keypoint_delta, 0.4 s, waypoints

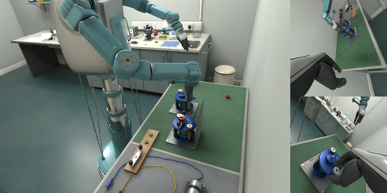R 179 556 841, 0 100 0, 28 0 96, 26, tips 15 26 124, 24 67 125, 7 68 126. L 238 446 1274, 33 94 9, -25 0 97, 11, tips 16 -28 124, 16 -65 125, 6 -43 74. Base. Camera 656, -5 53 84, 100 9 0

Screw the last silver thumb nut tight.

R499499501504500495500500505t500500500i500500500m500500500 L500500500t500500500i500501500m500500499
